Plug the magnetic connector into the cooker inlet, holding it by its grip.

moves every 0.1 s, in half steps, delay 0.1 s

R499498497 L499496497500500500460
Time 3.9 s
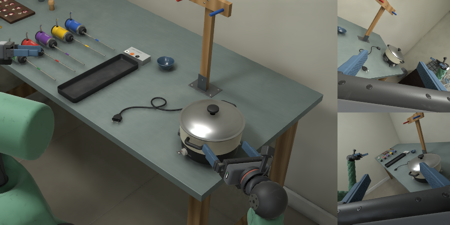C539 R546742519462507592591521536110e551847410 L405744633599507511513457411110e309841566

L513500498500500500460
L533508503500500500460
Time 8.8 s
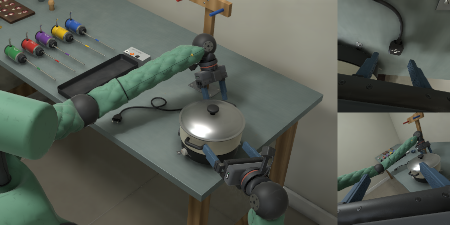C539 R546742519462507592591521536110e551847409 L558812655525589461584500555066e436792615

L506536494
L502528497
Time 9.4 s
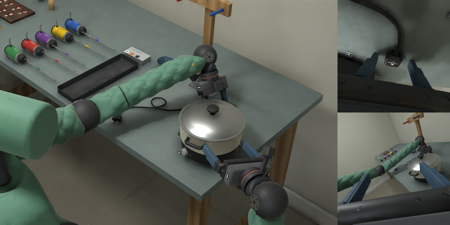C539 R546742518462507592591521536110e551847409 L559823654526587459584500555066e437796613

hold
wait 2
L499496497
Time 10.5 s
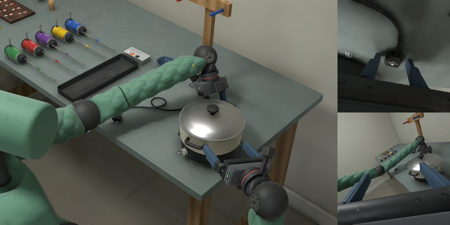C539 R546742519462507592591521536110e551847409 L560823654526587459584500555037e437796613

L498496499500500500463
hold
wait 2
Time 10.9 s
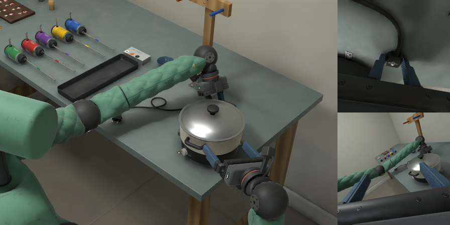C539 R546742519462507592591521536110e551847409 L560822654526587459584501555037e437796613

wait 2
L492482498
L483468497
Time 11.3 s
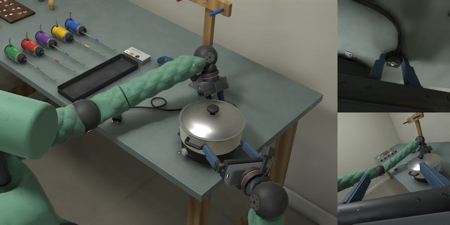C539 R546742519462507592591521536110e551847409 L560822654526587459584501555037e437796613

L464460495500494500500
L443462490498488499500e453528509
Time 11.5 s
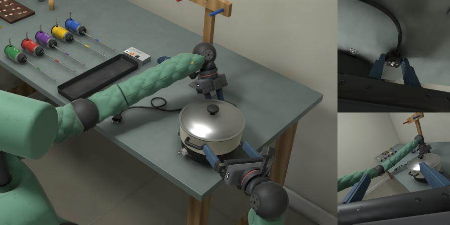C539 R546742519462507592591521536110e551847409 L558818654526588459583500555037e436796614

L424468483498482499500
L414476477498480499500
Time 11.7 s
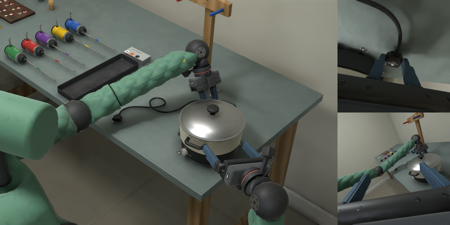C539 R546742518462507592591521536110e552847410 L549814652530587462579500561037e424802617

L408482472498478499500
L411490466498478499500
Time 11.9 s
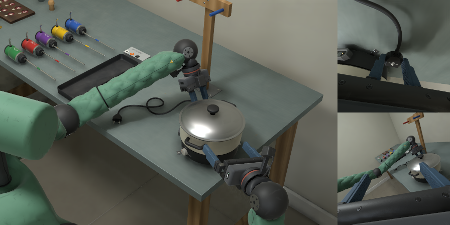C539 R546742518462507592591521536110e552847410 L539813649533587464574499568037e413807618

L413496463499478502500e413546493
L413500458499480502500e415544490
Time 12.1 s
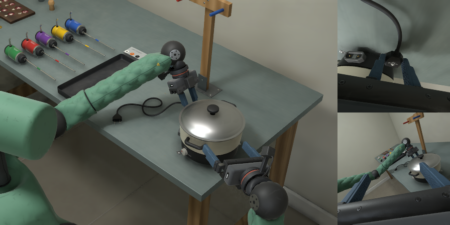C539 R546741519462507592591521536110e552847409 L530812645536587467568499574037e402812618

L416502453498480499500e415542487
L421504449498478499500
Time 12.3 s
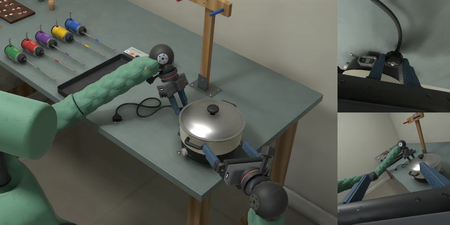C539 R546742519462507592591521536110e552847410 L523812642538587470563499577037e397814617

L435508446499480502500
L451510448499484502500
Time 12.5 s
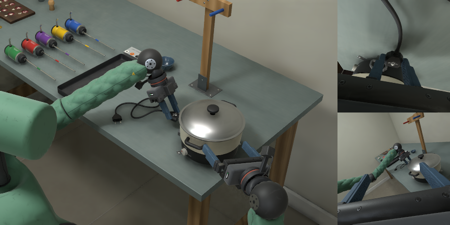C539 R546741519462507592591521536110e552847410 L514813635541587473555499583037e383820615

L473512459
L492512470498496499500
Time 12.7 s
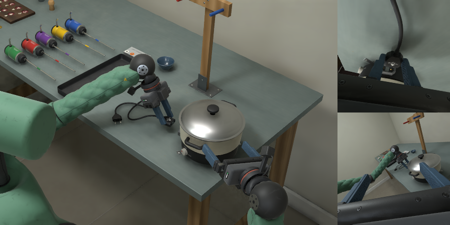C539 R546741519462507592591521536110e552847410 L510815630542587475552500585037e378822614

L501506482
L501500491500500500500
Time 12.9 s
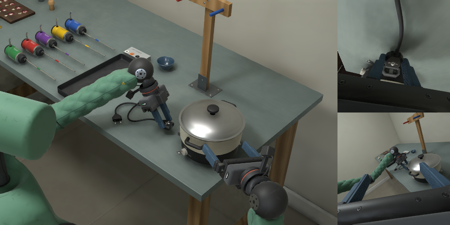C539 R546742519462507592591521536110e552847410 L510816629542587475552500586037e378823613

L499496497
L498496499
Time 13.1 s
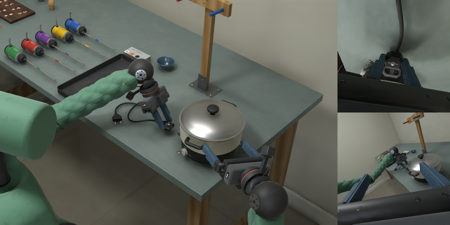C539 R546742519462507592591521536110e552847410 L510816628542587475552500586037e378823613

hold
L504496498
L508494498
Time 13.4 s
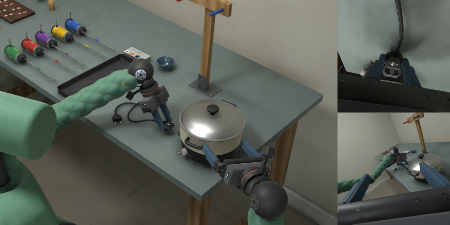C539 R546742519462507592591521536110e552847410 L510816628542587475552500585037e378823613

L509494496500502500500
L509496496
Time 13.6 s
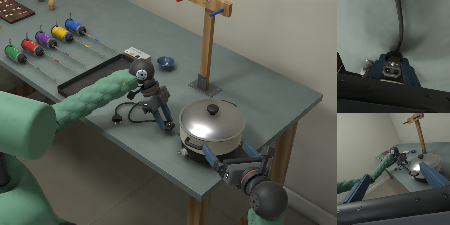C539 R546742519462507592591521536110e552847410 L511816628542587475552500585037e379823613

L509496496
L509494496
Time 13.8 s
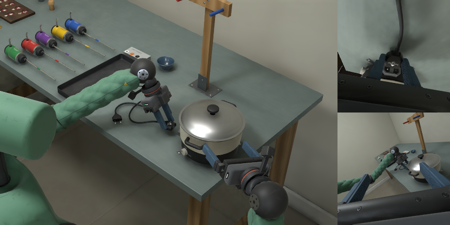C539 R546742519462507592591521536110e552847410 L512816628542587474553500585037e380823613

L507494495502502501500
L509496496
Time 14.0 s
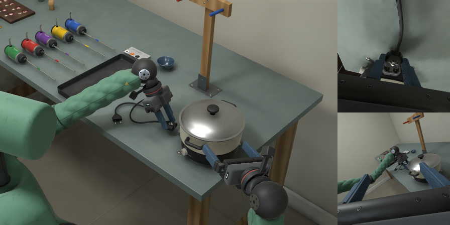C539 R546742519462507592591521536110e552847410 L514816628542587474553500585037e381822613

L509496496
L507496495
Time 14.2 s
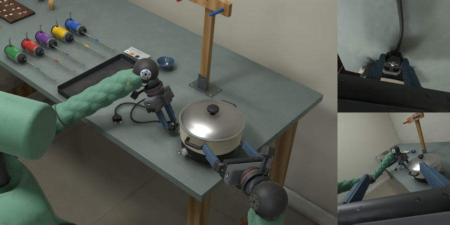C539 R546742519462507592591521536110e552847410 L514816627541588474554500584037e382822613

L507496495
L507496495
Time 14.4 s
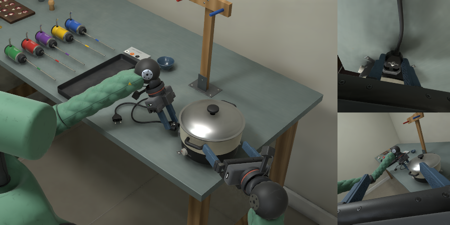C539 R546742519462507592591521536110e552847410 L516815627541588474554500584037e383822613

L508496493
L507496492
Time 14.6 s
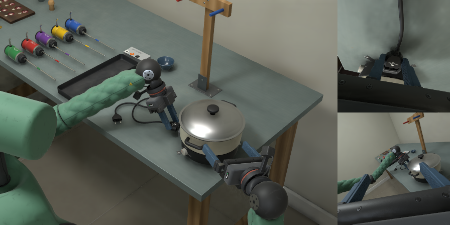C539 R546742519462507592591521536110e552847410 L517815627541588474554500584037e384822613

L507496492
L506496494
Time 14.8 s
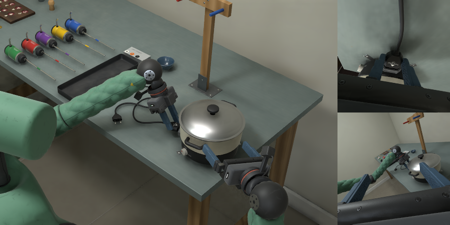C539 R546742519462507592591521536110e552847410 L518815626541588474553500584037e385822613

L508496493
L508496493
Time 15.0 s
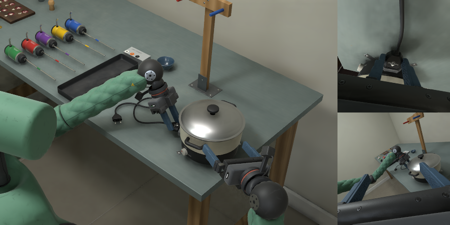C539 R546742519462507592591521536110e552847410 L518815626541588474553500584037e385822613

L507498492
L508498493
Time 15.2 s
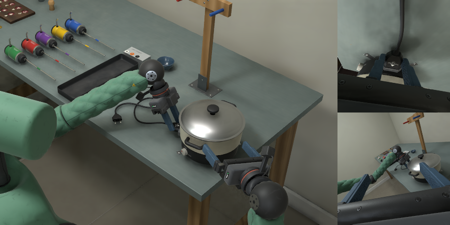C539 R546742519462507592591521536110e552847410 L519815625541588475553500585037e386822613

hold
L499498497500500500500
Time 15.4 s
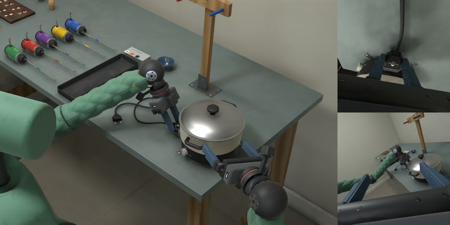C539 R546741519462507592591521536110e552847410 L519815625541588475553500585037e387822613

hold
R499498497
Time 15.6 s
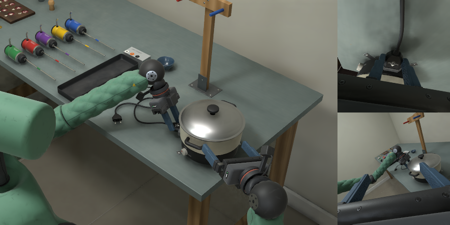C539 R546742519462507592591521536110e552847410 L519815625540588475553500585037e387822613

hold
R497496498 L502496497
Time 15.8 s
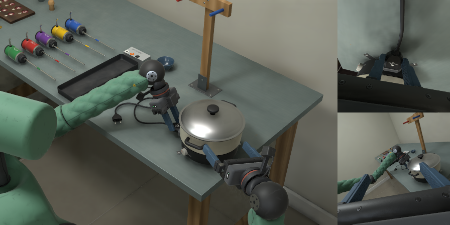C539 R546742519462507592591521535110e552847409 L519816625540588475553500585037e386822613

hold
R499498497 L499496497499502497500
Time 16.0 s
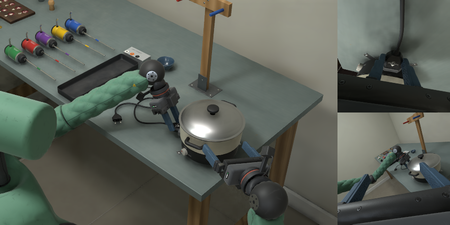C539 R546741519462507592591521536110e552847410 L519816625540588475553500585037e387822613

L496496500500502500500
L492496502502502504500
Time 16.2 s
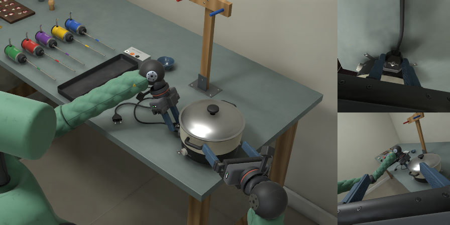C539 R546742519462507592591521536110e552847410 L519816625541588474553500585037e386822613

L491496504507500511500
L492496502510500518500
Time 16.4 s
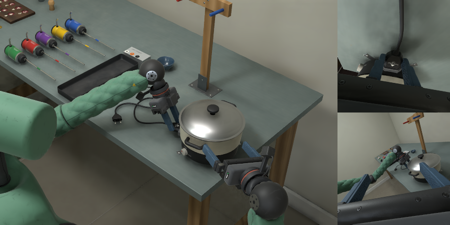C539 R546742519462507592591521536110e552847409 L518816626538589475554500584037e387821614

L496496500508500514500
hold
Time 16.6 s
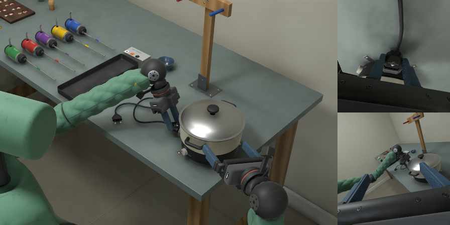C539 R546742519462507592591521536110e552847410 L518815626532592479554500584037e388818616

hold
hold
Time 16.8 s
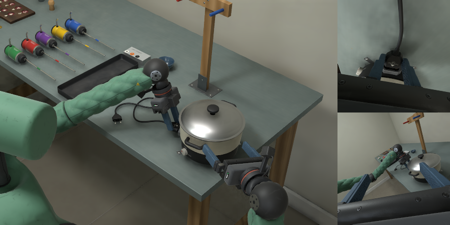C539 R546742519462507592591521536110e552847410 L517816626531593479554500584037e388818616

L498496499
L498498499
L501498498503498502500
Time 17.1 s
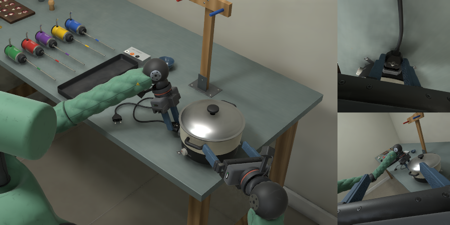C539 R546742519462507592591521536110e552847409 L517816626532593479554500584037e388818616

L502500497
L506498494502498504500
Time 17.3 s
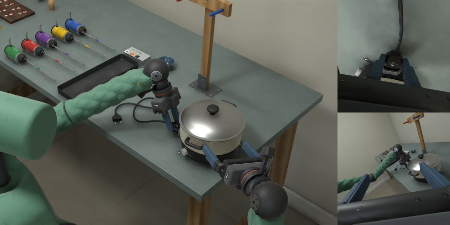C539 R546742519462507592591521536110e552847409 L518816626531593481553500585037e388818616

L507498492
L507496492500500500500
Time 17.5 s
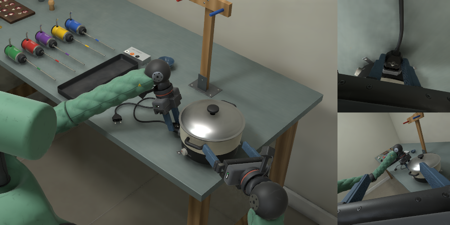C539 R546742519462507592591521536110e552847409 L519816625530594481553500585037e389818616

L506496494
L506496494
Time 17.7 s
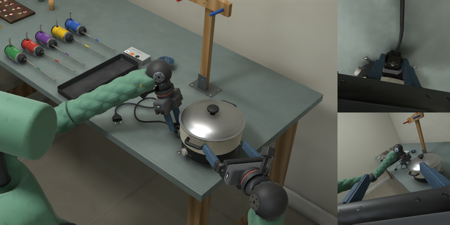C539 R546742519462507592591521536110e552847410 L519816625530594481553500585037e390818616

L505498496
hold
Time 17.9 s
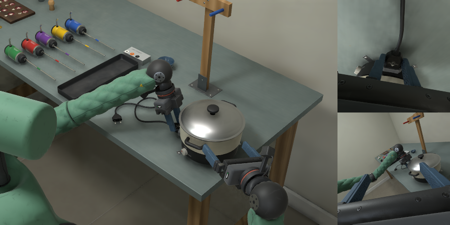C539 R546742519462507592591521536110e552847410 L520816625530594481553500585037e391818616

hold
L498498499
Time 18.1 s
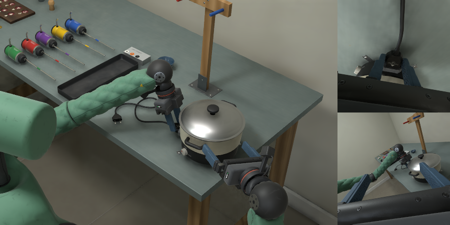C539 R546742519462507592591521536110e552847410 L520816625530594481553500585037e391818616

L496496500
hold
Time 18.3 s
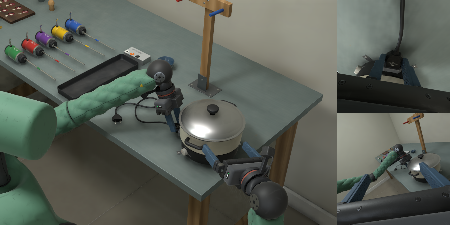C539 R546742519462507592591521536110e552847409 L520816625530593481552500585037e391818616

L496496500
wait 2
L496496500500502500529
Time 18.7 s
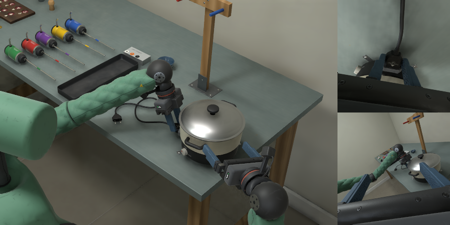C539 R546742519462507592591521536110e552847409 L520816625530593481552500585037e391818616

hold
hold
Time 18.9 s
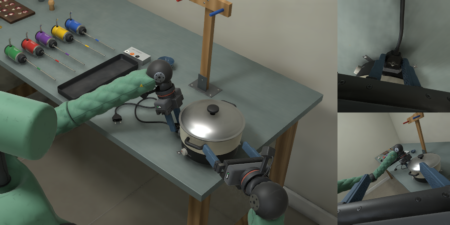C539 R546742519462507592591521536110e552847409 L520816625530593481552500585051e391818616

L498496499
hold
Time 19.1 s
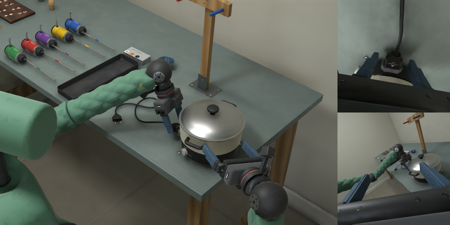C539 R546742519462507592591521536110e552847410 L519815625530593481553500585066e391818616

hold
hold
hold
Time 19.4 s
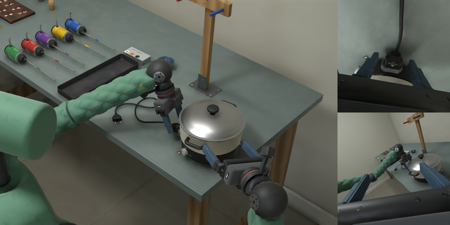C539 R546742519462507592591521536110e552847410 L520816625530593481553500585066e391818616

hold
hold
hold
L499498497
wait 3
L492484502
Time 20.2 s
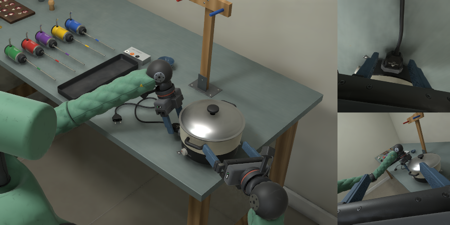C539 R546742519462507592591521536110e552847409 L520816625530593481553500585066e391818616

L483470509
L476456514e493476517
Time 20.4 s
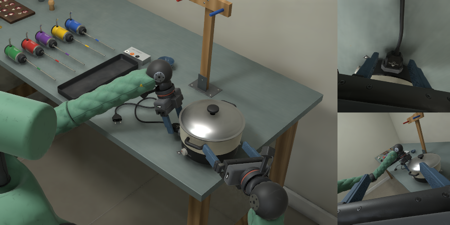C539 R546742519462507592591521536110e552847409 L519815625530593481553500585066e391818616

L470446515e478452529
L464430518e476444533
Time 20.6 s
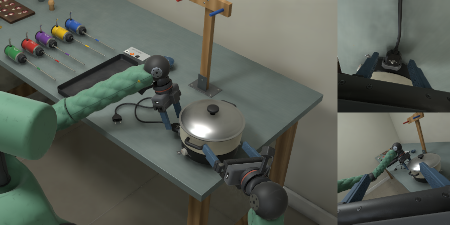C539 R546742519462507592591521536110e552847410 L517811626530593481553500585066e389815618

L462422522e473436535
L463422520e473434535
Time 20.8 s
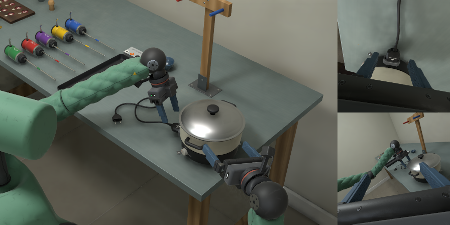C539 R546742519462507592591521536110e551847409 L513804628530594481553500585066e385809621

L463420520e474428533
L470434515e478436526
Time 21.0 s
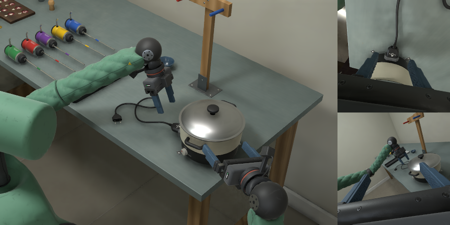C539 R546742519462507592591521536110e552847409 L508794631530593481553500585066e380797627

L481452509e485456517
L491474504
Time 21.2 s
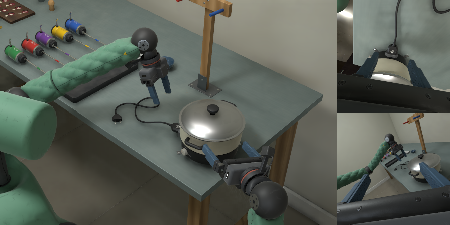C539 R546742519462507592591521536110e552847409 L506789633530594481553500585066e378794628

hold
hold
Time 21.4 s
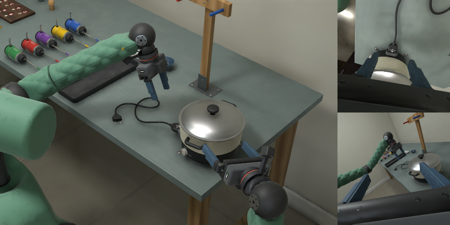C539 R546742519462507592591521536110e552847409 L505786634530593481553500585066e377791629

hold
L498496496
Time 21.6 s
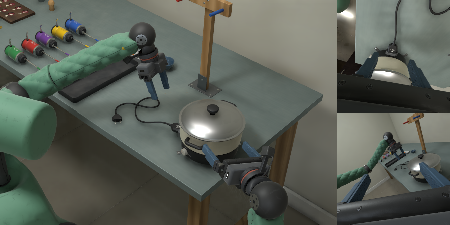C539 R546742519462507592591521536110e552847410 L505786634530593481553500585066e377791629

hold
hold
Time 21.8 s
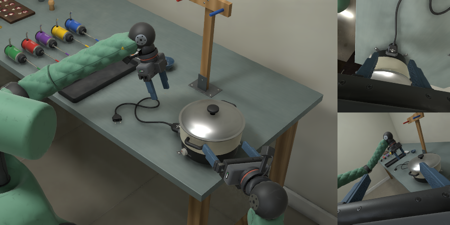C539 R546742519462507592591521536110e552847409 L505786634530593481553500585066e377791629

hold
hold
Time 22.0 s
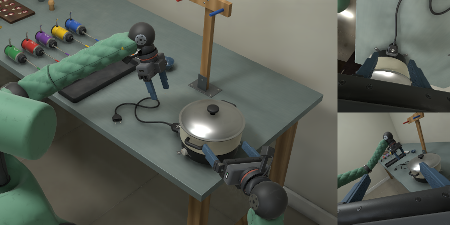C539 R546742519462507592591521536110e552847409 L505786634530593481553500585066e377791629

hold
hold
